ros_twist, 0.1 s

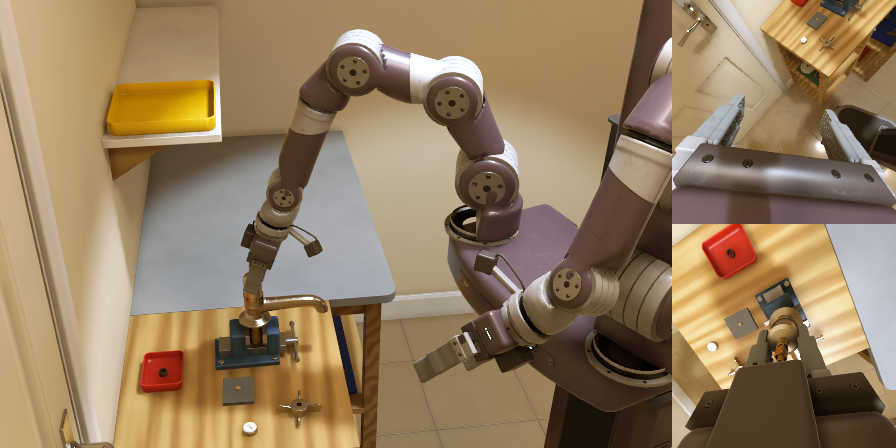R 407 -427 962, 25 -18 -95, -56 -83 0, 35. L 320 118 1150, 46 -49 -74, -89 -29 -36, 94. Base. Camera 809 804 1871, -36 -77 -52, -91 42 0

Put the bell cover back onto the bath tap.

right_twist: {linear: {x: 0.000, y: 0.000, z: 0.000}, angular: {x: 0.00, y: 0.00, z: 0.00}}
right_gripper: {position: 0.048}
left_twist: {linear: {x: 0.000, y: 0.000, z: 0.000}, angular: {x: 0.00, y: 0.00, z: 0.00}}
left_gripper: {position: 0.094}
cmd_vel: {linear: {x: 0.000, y: 0.000}, angular: {z: 0.00}}
